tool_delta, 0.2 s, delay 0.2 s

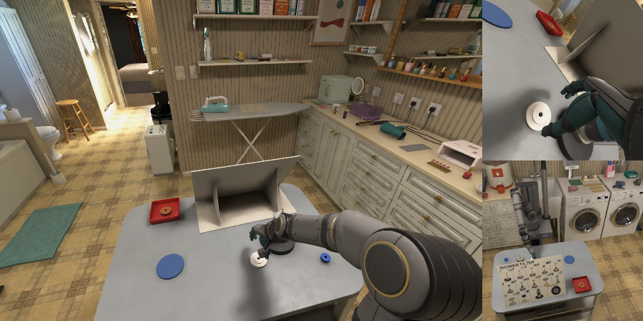R 62 613 468, 0 100 0, -48 0 88, 70, tips 13 -2 104, 18 80 105, 4 81 106. Base. Camera 1538, 0 51 86, 100 0 0

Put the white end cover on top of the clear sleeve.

R505493530501500491499t500500500i500499500m500500500 B500500500
